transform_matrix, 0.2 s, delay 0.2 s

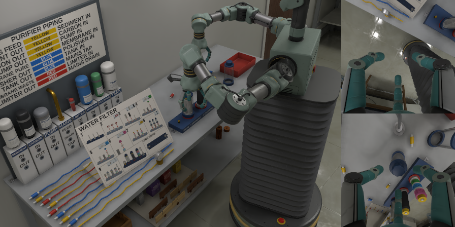R 552 -129 994, 0 0 -100, -97 26 0, 74, tips 0 -45 147, 39 22 146, -39 23 147. L 346 434 1121, 1 0 -100, 64 -77 1, 69, tips 0 43 147, 37 -21 147, -37 -21 147. Base. Camera -178 1556 2017, 39 -69 -60, -89 -45 -6
right matrix: -0.258 -0.966 0.000 0.552 -0.966 0.258 0.004 -0.129 -0.004 0.001 -1.000 0.994; gripper: 0.074; thumb: 0.000 -0.045 0.147; index: 0.039 0.022 0.146; middle: -0.039 0.023 0.147
left matrix: 0.766 0.643 0.007 0.346 0.643 -0.766 -0.003 0.434 0.003 0.006 -1.000 1.121; gripper: 0.069; thumb: 0.000 0.043 0.147; index: 0.037 -0.021 0.147; middle: -0.037 -0.021 0.147
base: 0.000 0.000 0.000

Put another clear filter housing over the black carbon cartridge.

right matrix: -0.250 -0.968 0.003 0.552 -0.968 0.250 -0.008 -0.129 0.007 -0.005 -1.000 0.966
left matrix: 0.766 0.643 0.007 0.346 0.643 -0.766 -0.002 0.434 0.004 0.006 -1.000 1.121; gripper: 0.070; index: 0.037 -0.022 0.147; middle: -0.037 -0.022 0.147
